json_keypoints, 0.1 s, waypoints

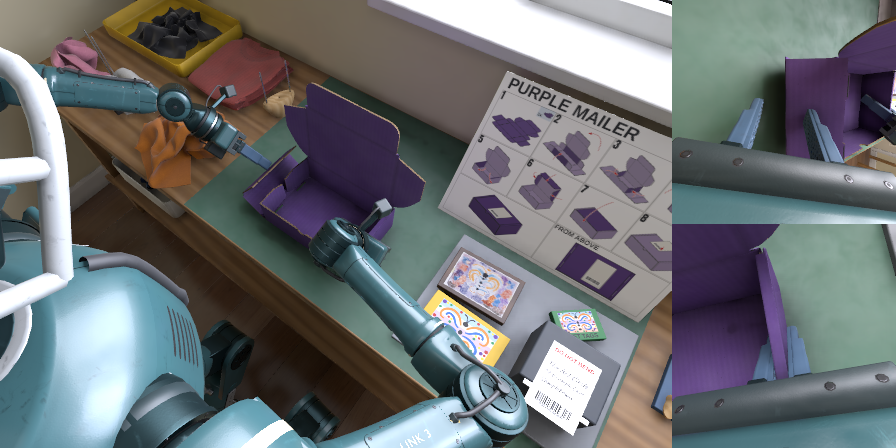R 486 -66 748, 57 1 -82, 2 -100 0, 9. L 482 240 790, 35 -55 -76, -21 -84 51, 48. Base. Camera 147 -279 1480, 38 35 -85, 63 -78 -4
{"right": {"points": [418.0, -67.4, 846.3, 485.8, -51.3, 747.5, 486.5, -80.4, 747.5]}, "left": {"points": [440.4, 306.1, 881.3, 474.9, 211.6, 807.5, 489.2, 268.6, 772.8]}, "base": [0.0, 0.0, 0.000]}

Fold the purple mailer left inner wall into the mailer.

{"right": {"points": [414.5, -68.9, 829.2, 485.3, -57.2, 732.5, 485.9, -77.2, 732.6]}, "left": {"points": [442.6, 273.6, 891.2, 481.2, 172.0, 825.1, 503.1, 242.4, 783.7]}, "base": [0.5, 0.7, 0.000]}
